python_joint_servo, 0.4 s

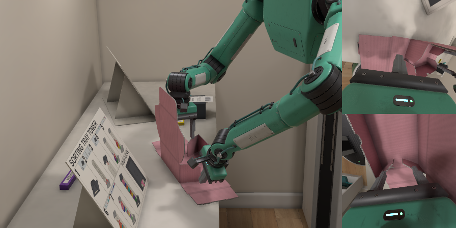R joints 27 24 -51 102 36 -100 -39, 486 -116 82, 0 0 -100, 100 2 0, 76. L joints 61 48 -108 97 89 -21 41, 503 162 42, 13 -59 -80, 1 -81 59, 0. Torso joints 809. Base. Camera 1018 1599 812, -26 -90 -34, -96 29 -3
right.servo_j([0.472, 0.423, -0.894, 1.781, 0.633, -1.742, -0.674])
right.gripper.move(0.076)
left.servo_j([1.069, 0.844, -1.888, 1.690, 1.557, -0.375, 0.711])
left.gripper.move(0.000)
torso.move(0.809)
base.move(0.000, 0.000, 0.000)

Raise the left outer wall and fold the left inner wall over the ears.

right.servo_j([0.469, 0.422, -0.897, 1.764, 0.632, -1.734, -0.679])
right.gripper.move(0.077)
left.servo_j([0.932, 1.029, -1.715, 1.658, 1.985, -0.562, 0.151])
